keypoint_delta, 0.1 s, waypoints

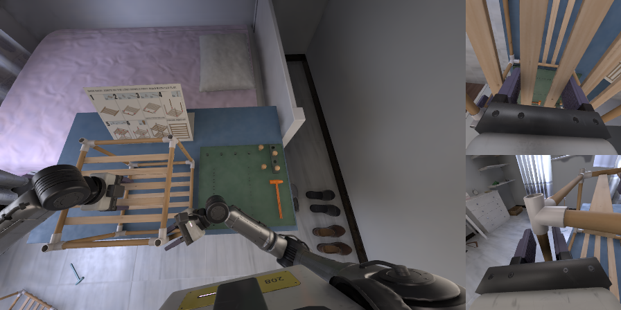R -201 544 -70, -85 3 -52, -52 -2 85, 31. L -349 506 62, 8 100 3, -3 -3 100, 70. Base. Camera 785, 0 93 36, 100 0 0

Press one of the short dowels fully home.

R500502500502496496497495504 L501500500500500490499499510 B500500500
